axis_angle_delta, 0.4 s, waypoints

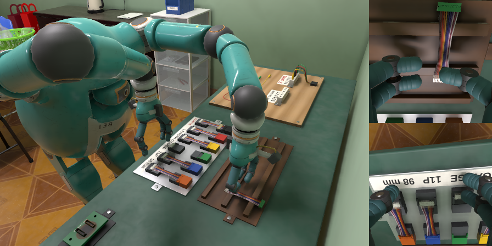R 321 -7 39, 11 -4 -99, -2 100 -4, 76, tips 0 -47 146, 12 46 147, -12 46 146. L 606 -9 26, -1 -1 -100, 3 -100 1, 18, tips 0 18 129, 12 -17 131, -12 -17 131. Base. Camera 804 -480 532, -52 67 -54, 81 59 -4

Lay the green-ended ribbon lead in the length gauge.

right position: 0.0 0.0 0.0; gripper: 7.5; thumb: 0.0 0.0 0.0; index: 0.0 0.0 0.0; middle: 0.0 0.0 0.0
left position: 2.0 -1.5 -0.5; rotation: 0.01 -0.99 0.13 0.6; gripper: 1.8; thumb: 0.0 0.0 0.0; index: 0.0 0.0 0.0; middle: 0.0 0.1 0.0
